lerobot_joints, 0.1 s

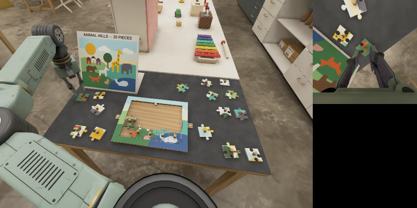R joints -79 96 85 67 86 97 144, 673 445 62, 0 0 -100, -72 69 0, 26. Torso joints 583. Base. Camera 233 12 529, 65 10 -75, 15 -99 0
{"j1.pos": -78.8, "j2.pos": 96.2, "j3.pos": 85.1, "j4.pos": 67.4, "j5.pos": 86.0, "j6.pos": 97.1, "j7.pos": 144.5, "grip.pos": 22, "t1.pos": 582.7, "forward.pos": 0.0, "left.pos": 0.0, "turn_left.pos": 0.0}

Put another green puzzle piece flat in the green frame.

{"j1.pos": -79.0, "j2.pos": 96.2, "j3.pos": 85.1, "j4.pos": 67.8, "j5.pos": 86.1, "j6.pos": 96.9, "j7.pos": 144.3, "grip.pos": 22, "t1.pos": 582.7, "forward.pos": 0.1, "left.pos": 0.0, "turn_left.pos": 0.0}
